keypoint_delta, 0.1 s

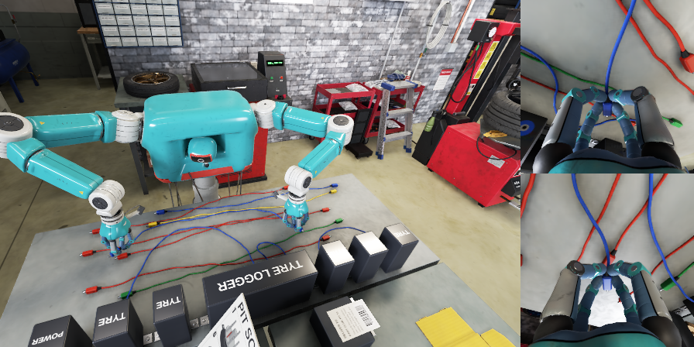R -417 723 531, -6 100 -7, 13 -6 -99, 13, tips 0 -11 120, 9 0 119, 0 15 122, -16 0 122. L 169 723 654, 8 100 -6, -15 7 99, 13, tips 0 12 120, 10 0 119, 0 -15 122, -16 0 122. Base. Camera 1591, 3 60 80, 100 -6 0

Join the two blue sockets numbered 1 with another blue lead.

R530497491502500483504501510t500504498i494500497m500487494r515500492 L486497489503498484495500509t500493496i489500493m500518490r518500490
